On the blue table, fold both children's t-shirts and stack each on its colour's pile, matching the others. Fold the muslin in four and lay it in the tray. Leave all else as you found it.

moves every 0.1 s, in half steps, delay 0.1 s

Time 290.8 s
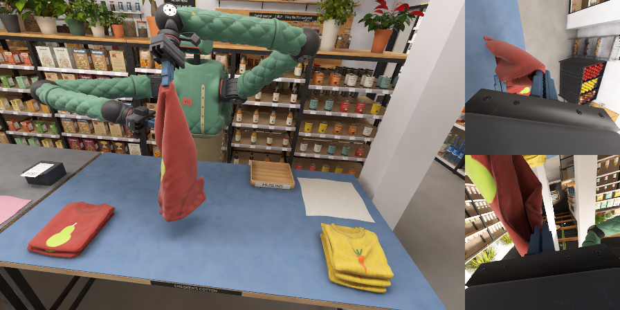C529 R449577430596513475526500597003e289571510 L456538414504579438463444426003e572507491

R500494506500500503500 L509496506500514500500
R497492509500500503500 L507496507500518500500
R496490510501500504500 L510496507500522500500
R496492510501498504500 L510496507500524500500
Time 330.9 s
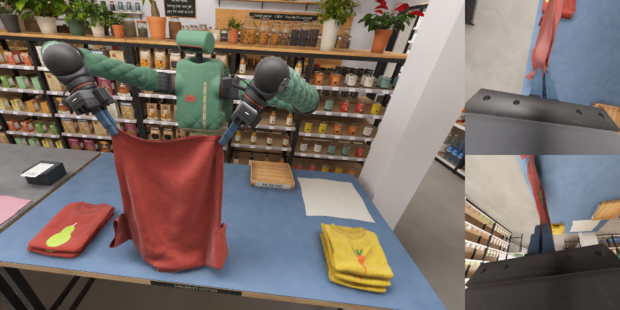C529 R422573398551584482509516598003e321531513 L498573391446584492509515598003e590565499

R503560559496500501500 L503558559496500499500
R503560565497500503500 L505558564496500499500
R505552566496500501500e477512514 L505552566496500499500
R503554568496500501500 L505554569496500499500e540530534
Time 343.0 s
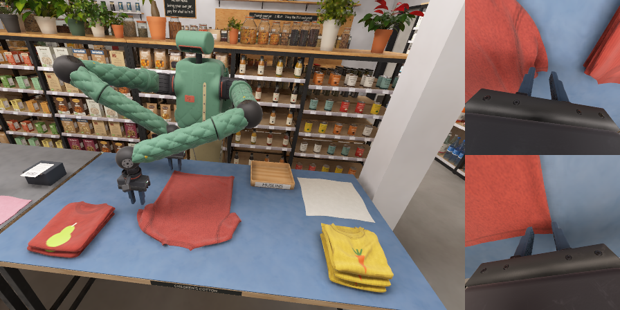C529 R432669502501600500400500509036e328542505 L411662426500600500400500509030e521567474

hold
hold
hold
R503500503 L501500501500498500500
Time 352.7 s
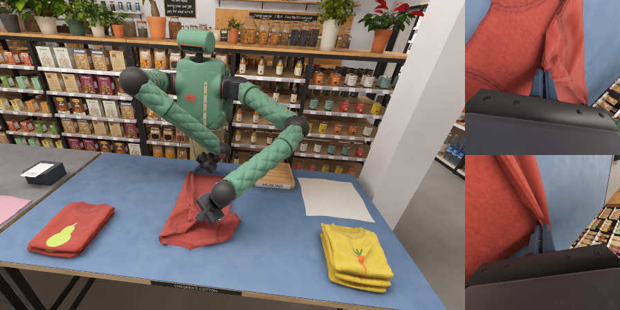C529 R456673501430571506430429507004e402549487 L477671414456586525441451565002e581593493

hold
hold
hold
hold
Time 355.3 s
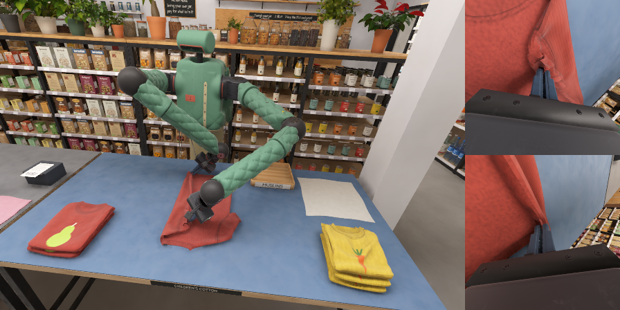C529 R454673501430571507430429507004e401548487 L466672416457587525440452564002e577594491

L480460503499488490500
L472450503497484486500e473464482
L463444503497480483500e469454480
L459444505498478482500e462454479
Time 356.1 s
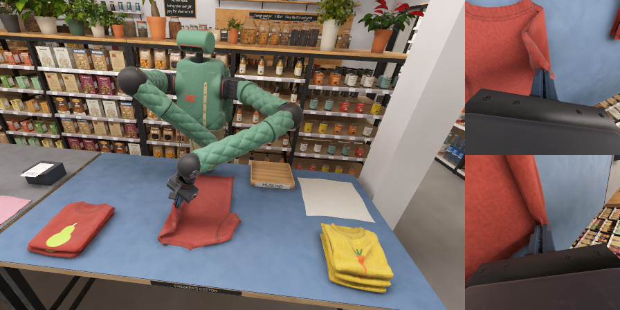C529 R454673502430571507430429507004e401548487 L451653417472595512415470544002e566574485

L439462508494480480500e429460475
L436466508493480482500e423464475
L436476508494482483500e419470477
L435486509494484480500
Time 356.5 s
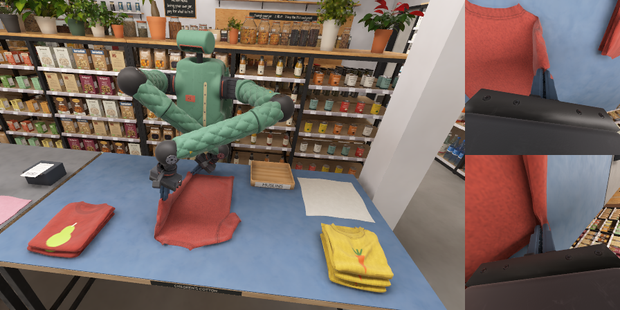C529 R454673502430571506430429507004e401548487 L440647418483598506407482533002e556567481

L439494508493486479500
L445504508494488480500
L459504505496492484500
L473504504496494490500
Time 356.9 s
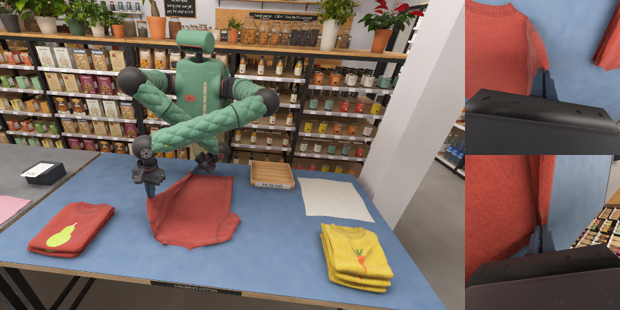C529 R454673501430571506430429507004e401548487 L427647419497600501403497525002e539560477

hold
hold
hold
hold
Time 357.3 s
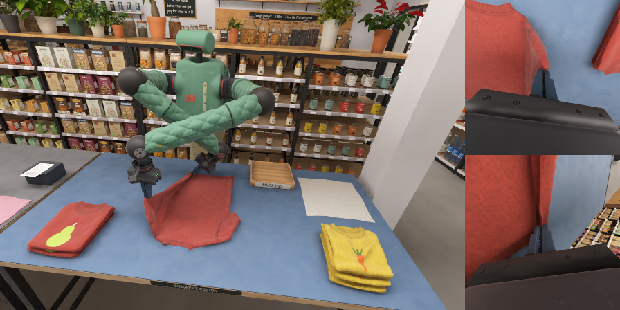C529 R454673502429571506430429507004e401548487 L425647419499600499403500523002e534560477

R497498503
hold
L497498503501500499500
L497498503
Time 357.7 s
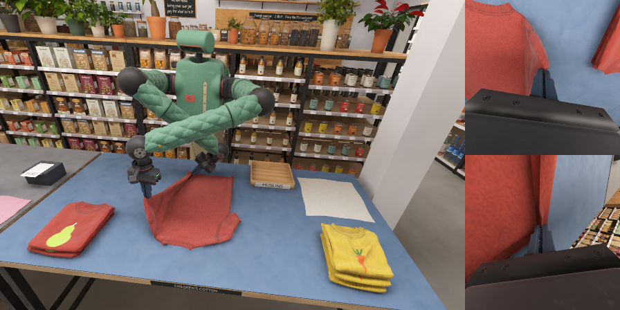C529 R454673502430571506430429507004e401548487 L425647419500600500403500523002e534560476

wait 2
L499496501
L501496501499500501500
L507496501500502503500
L517496500501504507500e514516500
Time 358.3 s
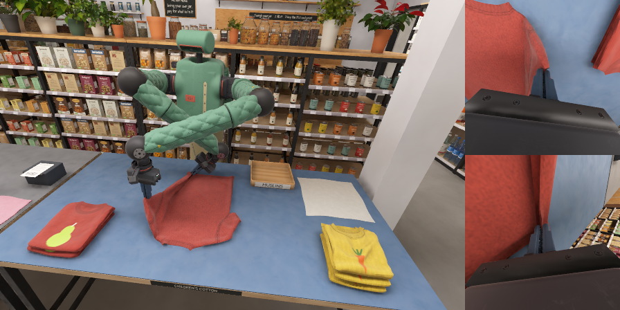C529 R454673502430571506430429507004e401548487 L425647419500600500403500523002e534560477

L530496498503506511500
L540496497502506516500
L547498498504508518500
L548498497504510518500
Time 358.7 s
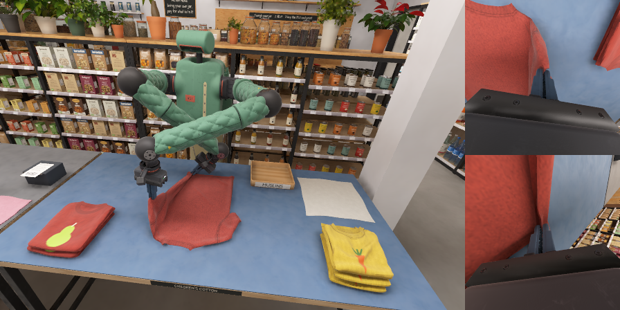C529 R454673502430571506430429507004e401548487 L433647418490599502404490527002e547564479

L547498495504512518500e557538514
L545504497504514518500e550542512
L547510495504516518500e548546514
L544520498506516517500
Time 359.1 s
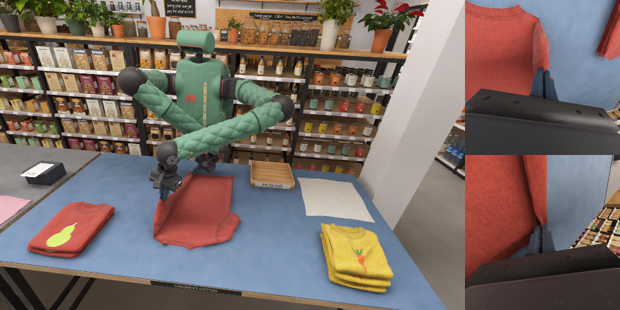C529 R454673502430571506430429507004e401548487 L443648417477597507410476536002e561570483

L545526497506516517500
L542532497504516516500
L542532497504516516500
L538532498504516516500
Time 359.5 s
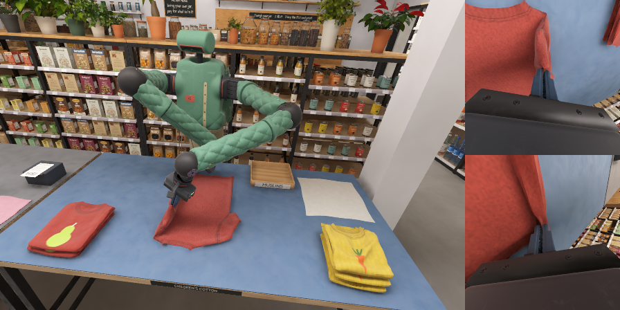C529 R454673502430571506430429507004e401548487 L453655416466593514419463545002e570580486

L535536498503516514500e510552507
L531538500503516511500e506544506
L530538498503514511500
L528542500503514511500
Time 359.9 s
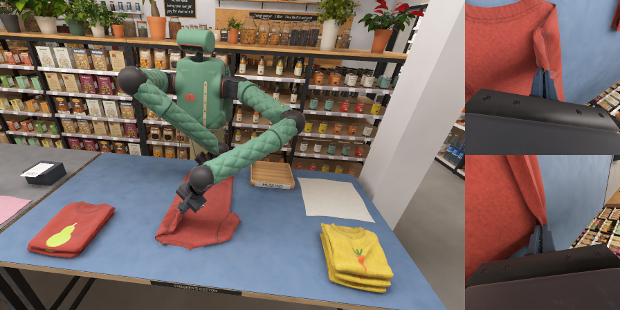C529 R454673502430571506430429507004e400549487 L461663415459589521429454553002e574589489

L523532497501512510500
L517530500500508508500
L510520501500506506500
L506510503
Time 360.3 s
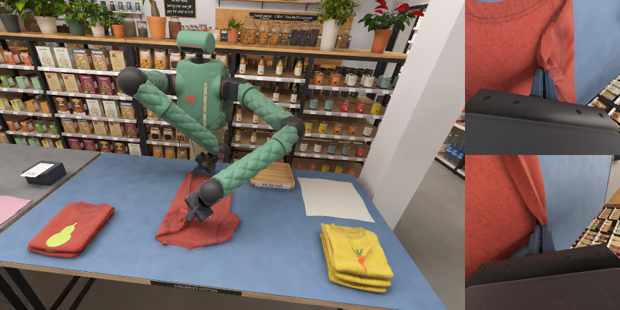C529 R454673502430571506430429507004e400549488 L466671415454585526436449558002e576596491

hold
hold
hold
hold
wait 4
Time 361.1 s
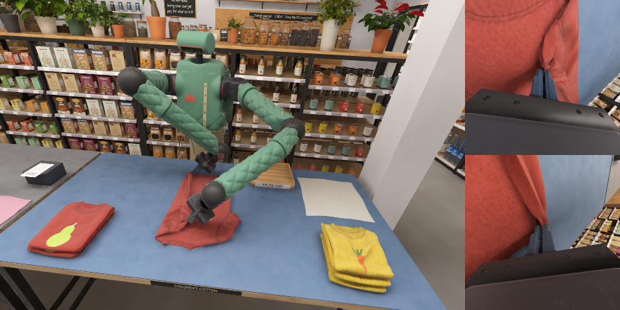C529 R454673502430571506430429507004e400549488 L466672415454585526437448558002e576596491

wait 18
R494498503500500500512 L496498504500500500513
R492496503500500500522 L494498506500500500524
R492494503 L492496509
R492492503 L492494509
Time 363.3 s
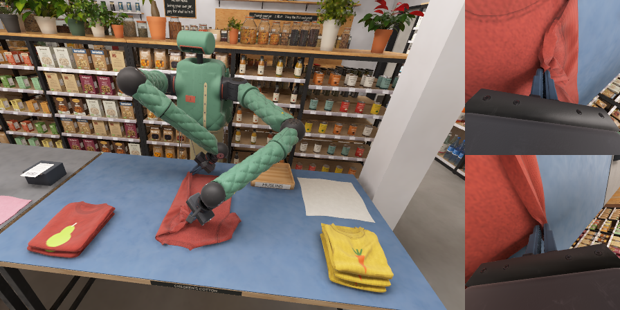C529 R453673502429571507430429507018e400548488 L466672415454585526437448558002e576596491

hold
R501496501 L501494501
R520496500 L516496496e490504496
R538498498 L530496487e493506499
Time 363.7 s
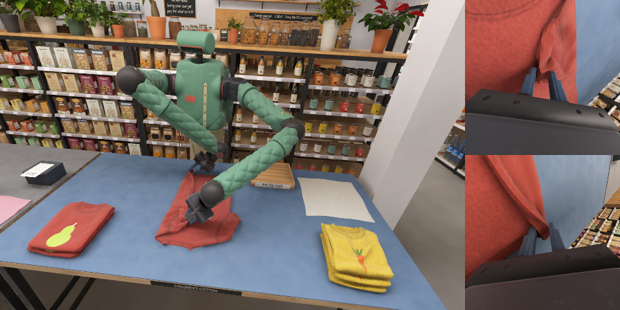C529 R454672502430571507430429507026e400548488 L466672415454585526437448558026e577595491

R555498498 L541496481e499506501
R559498497500500497500 L542498483497498497500
R544494498498500487500 L535492487493492493500
R524488498497500477500 L520482491489486489500
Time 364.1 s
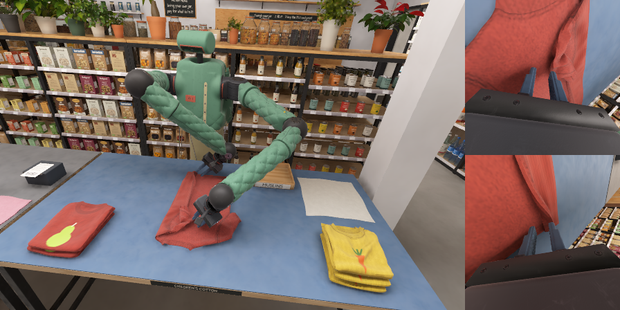C529 R466672501432573507427432507026e407550488 L475672411455586524435451558026e580594493

R511478500497500472500e456488499 L511474497487484485500
R511468503497500472500e449482500 L508468500487484485500
R510458501497500472500 L508458497487486485500
R511454500497500472500 L510456496487486485500
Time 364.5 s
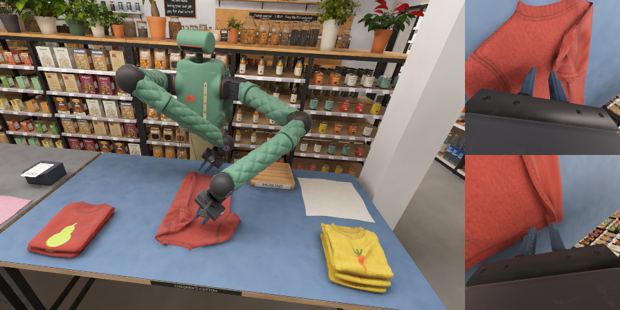C529 R469666500448586505415448508026e395545488 L478666410463592510424464554026e584586494

R506460500497500477500 L506460497490488487500
R501470501498500484500 L503470500494492492500e490480493
R499480499500500489500 L507482501497494494500
R490488493499500493500 L513486504
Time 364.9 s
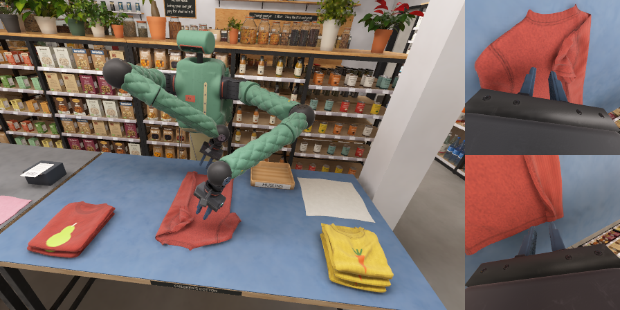C529 R470660500460591504409460508026e387542489 L479660410469595503418472550026e585580495

R483488483499500490500 L530490510500496497500
R477484475500500486503 L543486514501492496503
R470478462498500479500 L557482519503490494500
R467476454497500475500e408506513 L567478526503488494500e537490525
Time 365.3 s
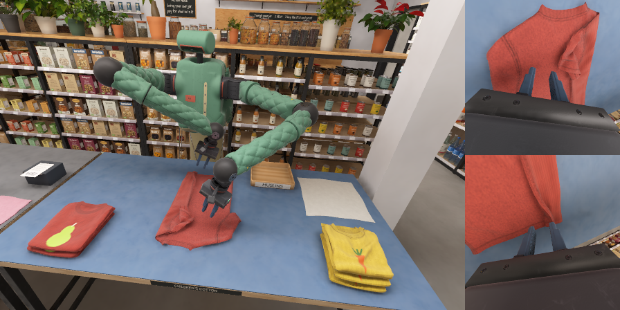C529 R466657495468595503406468508029e378541490 L487658412471596502415474546029e589578497

R470476445497500472500e407512515 L571478533503486494500e541486532
R477480438497500472500 L572480538504486493500e544492535
R487488431497502477500 L564484541504486493500e537496531
R495496425497504483503 L557490545504486493503e534492531
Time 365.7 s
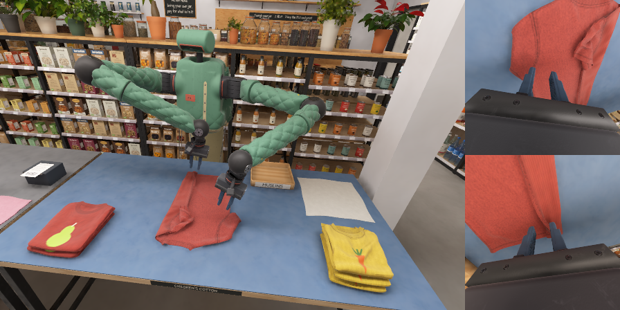C529 R461653482488599501401488509029e357541493 L502654418476597502410477536029e600574506

R502500418498506487500 L550494549504486493500
R504500414499508493500 L540496553501488493504
R505500407499508496500 L534496562501488493500
R508500407499506496500e527530484 L532500570503488494500
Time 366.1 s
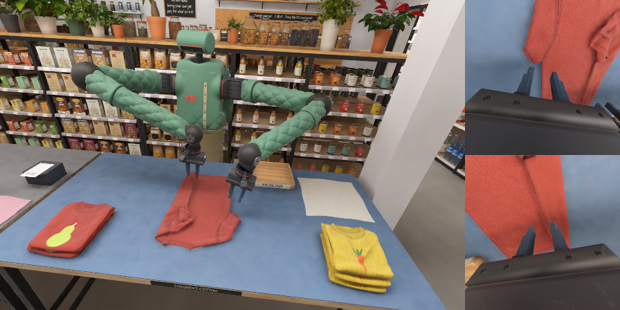C529 R462654461496600501401496515032e352548493 L513653431481598501405481525033e612572518

R511502407499508496500 L532500579503488494500
R512502411497508497500 L528500583503490494500e536500541
R514504418497508497503 L523502585503490494500e530502538
R516504424499508496500 L518502585501488496503e529502539
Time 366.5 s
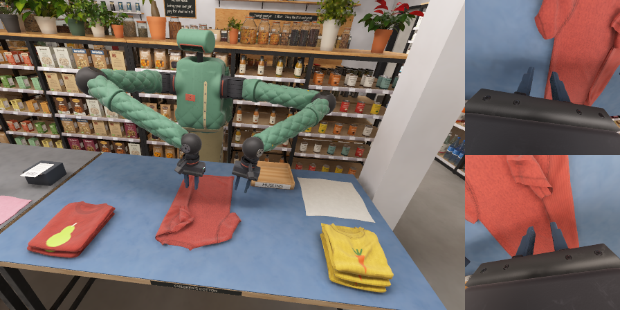C529 R464654443498600501402498520032e356551491 L519654446484599501403484518033e619572526

R519510432499508496500 L515506588503488494500e526510537
R525500440497508497500 L508500581503490494500e524504532
R536508449497508500500 L502506578501492493500e517506522
R546514450500508500500 L496512575500496494500e511506517
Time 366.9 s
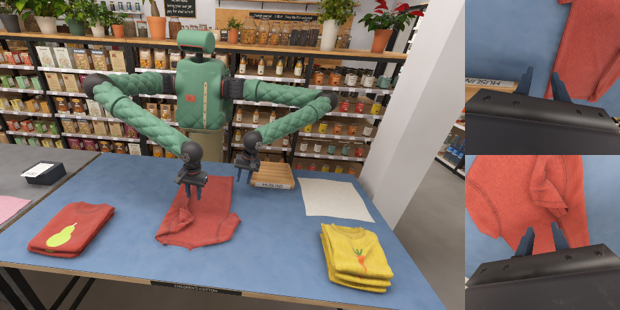C529 R471657427500600500404500526035e367558487 L522656466489599501401489509036e628572538

R559512451500506500500 L488516572500500494500e501508504
R566518456497506500503 L481520571500500492500
R577514458497508500500 L472520568500500492500
R583518461499508499500 L467526568501500493500
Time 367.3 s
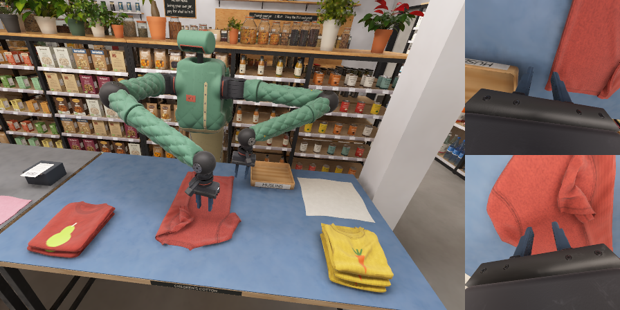C529 R485661417500600500405500532038e384565485 L518661480494600500401494509036e628574539

R589518467499508499500 L461530568500500494500
R585518474497506500500 L459528561500500494500e480510466
R572514484499506501500 L465522550500502494500e479504465
R559510488 L469518540
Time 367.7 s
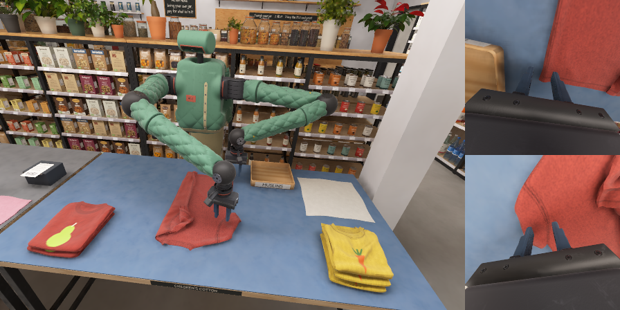C529 R501665411500600500407500536038e401572484 L511667492498600500400498509036e626575535

R540506494499502499500 L476512527500500497500
R521504498499502499500 L485506516
R508498500 L490500510
hold
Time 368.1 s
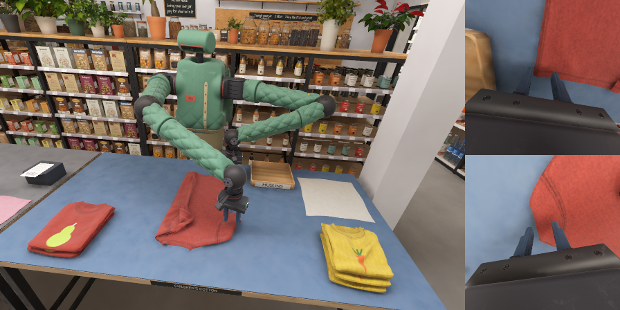C529 R510667409500600501407500538038e413576485 L507669497500600500400500509036e622577530

hold
hold
R499500504 L499500501
R500506508 L497504500
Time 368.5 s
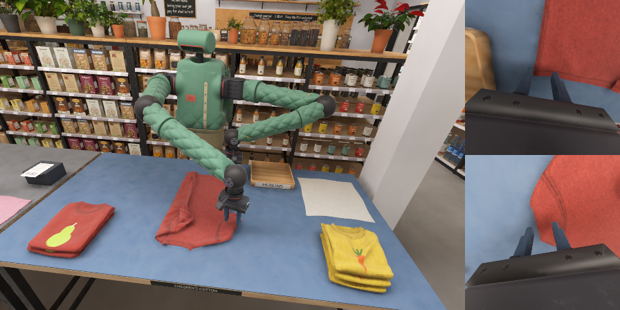C529 R510667409500600500407500538038e413577485 L507670497500600500400500509036e622577530

R502510513 L496510501
R502514516 L497512503
R502516513 L497514503
R501516510 L497514503
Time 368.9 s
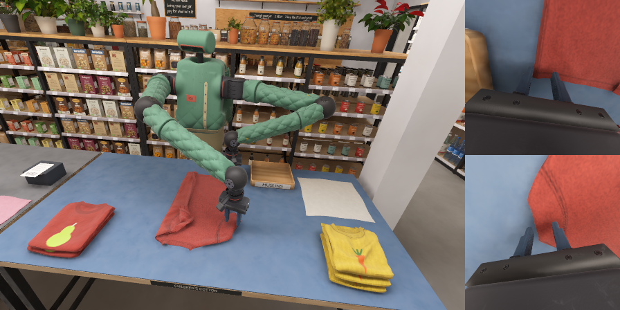C529 R510670411500600500407500538038e413577485 L507672497500600500400500509036e622578529

R499516507 L497514503
R497516506 L499514501
R499518504 L499514501
R500518503 L499512501
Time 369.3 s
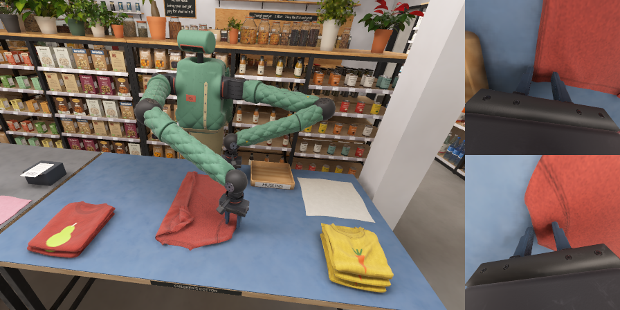C529 R510675412500600500407500538038e413581485 L507676497500600500400500509036e621580528

R497514503 L497510503
R497508503 L497506503
hold
L499504501
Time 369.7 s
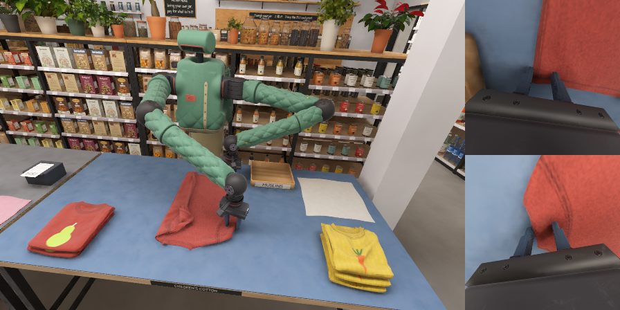C529 R510677412500600500407500538038e413582486 L507678497499600500400499509036e621581528

R500502503
hold
R497502503500500500494 L499502501499500499493
R496502504 L496502501
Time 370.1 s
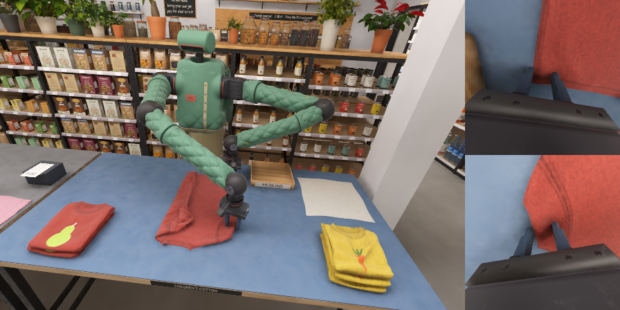C529 R510677412500600500407500538038e414582486 L507678497499600500400499509036e621581528

R494500506499500499488 L494502503501500499490
R492500506 L492502503501500499490
R493502504499500499493 L492502503499500499491
R493502504 L492502503
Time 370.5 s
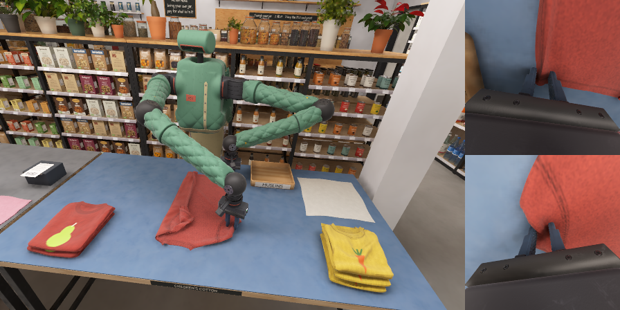C529 R509677413500600500407500538018e412582485 L506678497500600500400500509017e620581527

R493502504500500500494 L493502504500500500496
R492502506 L493504504
R492502506501500499494 L492504503501500499494e493496487
R487502507501500499494 L489502503501500499494
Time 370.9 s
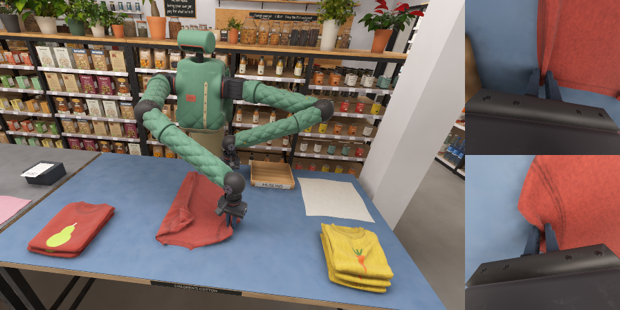C529 R508677413500600500407500538004e411581485 L504678497500600500400500509005e619580525

R487502507 L486504503
hold
R496502504
hold
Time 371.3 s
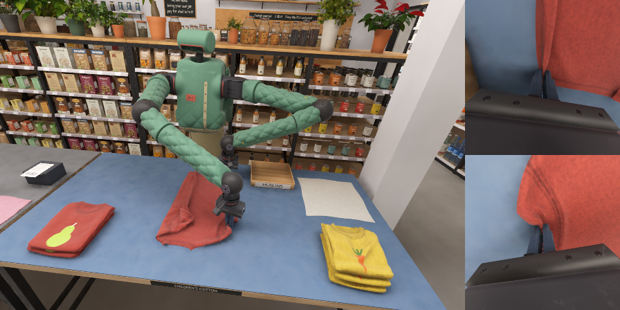C529 R507677414500600500407500538004e409581485 L503678497500600500400500509005e618580524

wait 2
R496496504499498499500 L497500503500500497500
R496490504499498496500 L497498503499500496500
R494486503499496493500 L496496504499500493495
R494482503497496492500 L496492504500500492500
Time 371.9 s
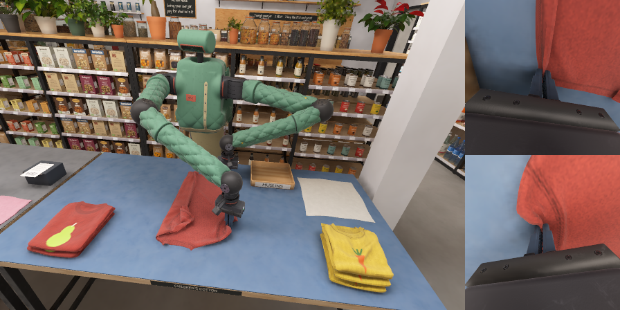C529 R507677414501600500407501537004e408580485 L503678497502600500400502509005e617580523

R494476503496496493500e494498500 L494490503499500490500
R492474506497494492500e490498499 L494486503497500489500
R486470503497492489500 L494484503498500487500
R480468503497492489500 L492484503498500484500
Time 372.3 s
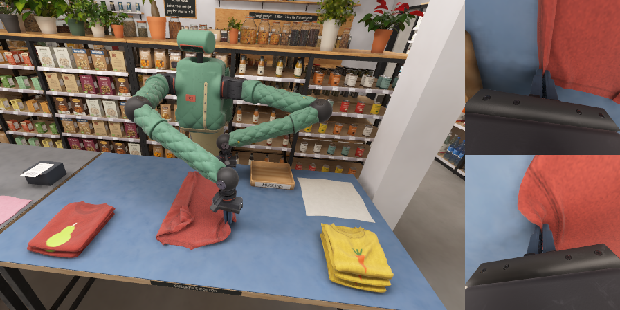C529 R505672414508600498406509533004e399576484 L502676497510600499401510509003e612579517

R476466504496492487500 L486482503500500483500
R470464504496490484500 L483482503498500482500
R460464503494490483500 L479482504498500479500
R455468506494490483500 L476482504497500477500e439484445
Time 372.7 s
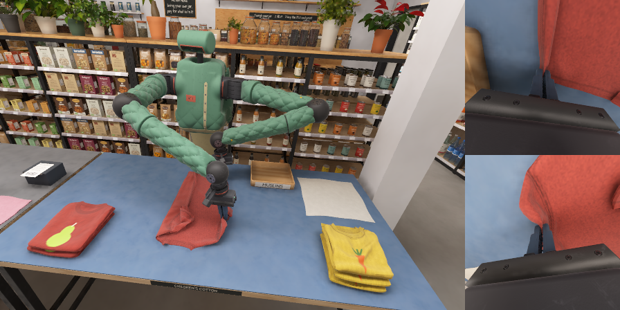C529 R500665414519598495405519526004e385573484 L499672498522597498403522509003e603576508

R449470506494488480500 L473482504497500477500e432482444
R446476506494486480500 L473484504498500476500
R443484506494488480500 L473488504498500476500
R445490508494488480500 L472494506498500476500
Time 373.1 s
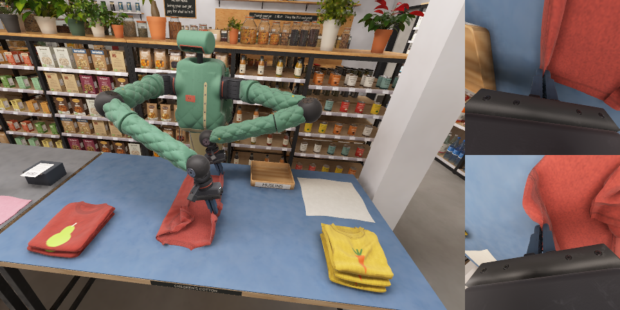C529 R489660415533594493407533516004e365575486 L494669498539592497408539508003e587573496

R449498506494488483500 L475496506497500477500
R455506506494488483500 L476498504497500477500
R460512506494488483500e451550516 L480502503498500479500
R466514506496490484500e461550514 L483504503497500480500e436506468
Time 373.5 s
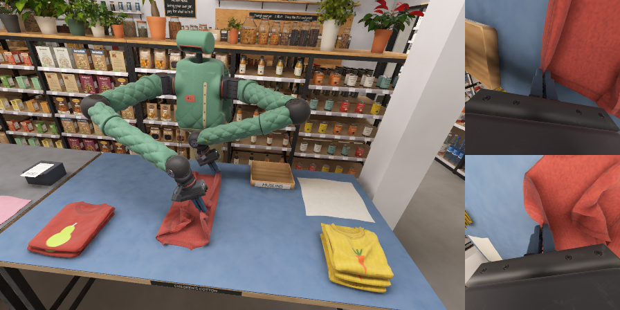C529 R479661416544590493411544507004e353580489 L489669499552585495415552508003e575573489

R475516503497492486500e473552513 L487506504497500483500e443502475
R482516504496492487500 L489506503498500484500
R486520506497492489500 L492508503500500486500e456506482
R490516501496494490500 L494504503500500489500e456492485
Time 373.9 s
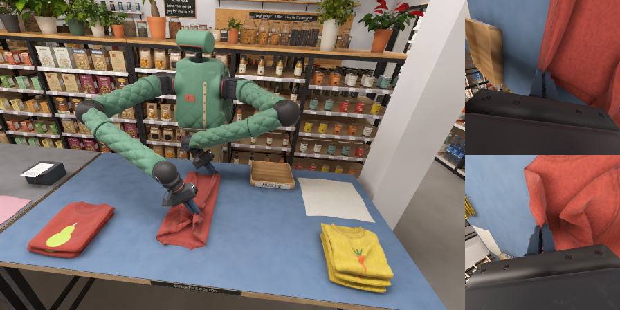C529 R473665416555583493416555499004e343590493 L486671499564577494423564507003e561573483

R493514501497494492500 L497504503499500490500e457484486
R496510504499496493500 L496502501497500492500e462484488
R497510503497496494500 L499504504499500493500
R499508501497496494500 L500502503500500494500
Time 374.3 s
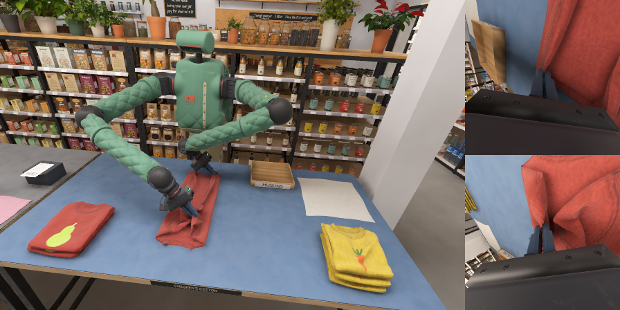C529 R472669416560580494420560495004e341595495 L485672499569572493428569506003e554570480

R500504503 L500502503
L499500501500500497500
L500498503
hold
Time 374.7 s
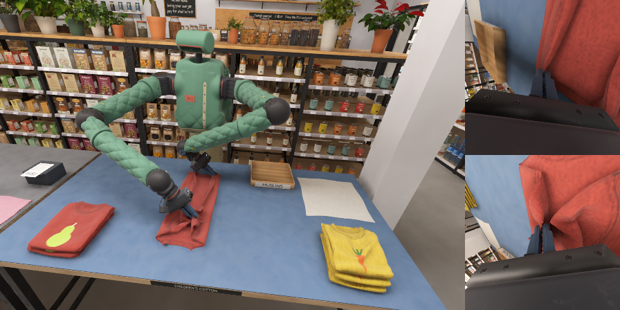C529 R472670416561579495421561493004e340597495 L485673499570571494429571506003e552570480

hold
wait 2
R501496501
hold
hold
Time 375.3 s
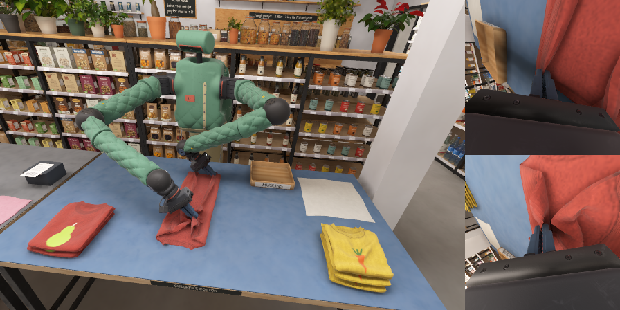C529 R472670416561579495421561493004e341597495 L486673499571571494430571506003e552570480

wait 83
R492498503 L496500501
R487500504500500500512 L494502503500500500511
R493498504 L497498503
R503494503500500500522 L501494501500500500513e500496500
